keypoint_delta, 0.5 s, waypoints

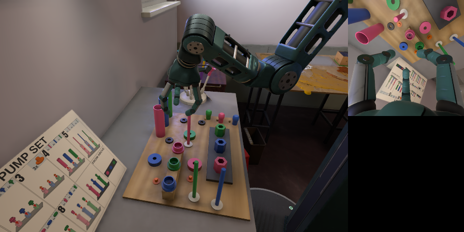R 5 313 506, -17 98 -1, 9 0 -100, 56, tips 0 -36 152, 32 18 152, -31 18 152. Base. Camera 549, -1 56 83, 100 2 0

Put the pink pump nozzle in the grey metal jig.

R483617495541504507542503498t500500500i500500500m500500500 B500500500
